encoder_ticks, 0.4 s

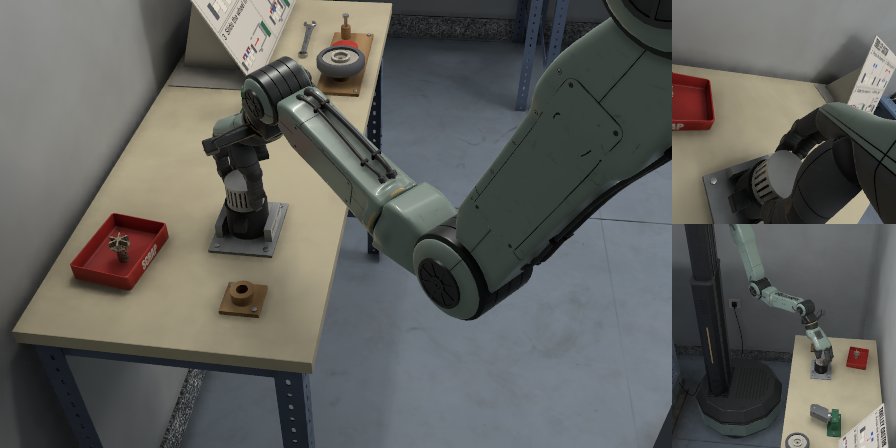R joints 44 17 88 -6 -69 10, 523 -434 928, 0 0 -100, 59 -81 0, 54, tips 19 18 149, 32 92 150, 8 91 150, -13 52 68. Torso joints 766. Camera 253 468 1657, 10 -74 -66, -99 -11 -3
2551,2242,3053,1976,1265,2165,54,19,18,149,32,92,150,8,91,150,-13,52,68,766

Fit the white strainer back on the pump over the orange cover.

2552,2256,3129,1980,1175,2153,73,20,10,148,31,104,150,8,104,149,-13,49,76,766
